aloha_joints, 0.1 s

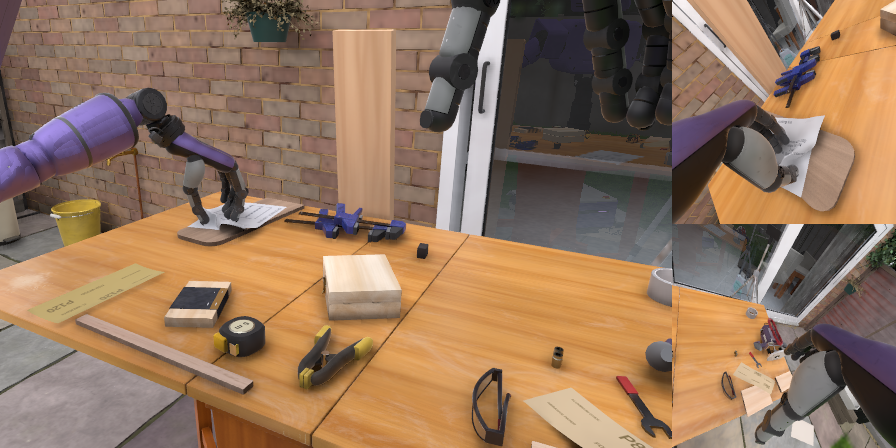R joints 96 11 -66 109 60 -113 84, 662 33 436, 1 0 -100, 100 0 1, 168, tips 26 -19 216, 37 182 218, 7 183 219, -22 184 213, -49 181 180. L joints -21 45 56 93 64 -74 -25, 429 1009 38, 1 0 -100, -98 -18 -1, 50, tips 27 -49 217, 37 -130 219, 7 -121 219, -22 -122 213, -48 -126 191. Torso joints 429. Camera 345 -361 483, 28 90 -33, 95 -30 1
[-0.371, 0.777, 0.974, 1.621, 1.121, -1.294, -0.437, 0.30, 0.027, -0.049, 0.217, 0.037, -0.130, 0.219, 0.007, -0.121, 0.219, -0.022, -0.122, 0.213, -0.048, -0.126, 0.191, 1.676, 0.195, -1.158, 1.899, 1.039, -1.977, 1.462, 1.00, 0.026, -0.019, 0.216, 0.037, 0.182, 0.218, 0.007, 0.183, 0.219, -0.022, 0.184, 0.213, -0.049, 0.181, 0.180, 0.429]

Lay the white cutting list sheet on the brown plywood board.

[-0.372, 0.776, 0.972, 1.620, 1.119, -1.292, -0.438, 0.32, 0.026, -0.045, 0.218, 0.037, -0.131, 0.219, 0.007, -0.120, 0.219, -0.022, -0.121, 0.213, -0.048, -0.124, 0.191, 1.676, 0.194, -1.158, 1.898, 1.039, -1.978, 1.462, 1.00, 0.026, -0.018, 0.216, 0.037, 0.182, 0.218, 0.007, 0.183, 0.219, -0.022, 0.184, 0.213, -0.049, 0.181, 0.180, 0.428]
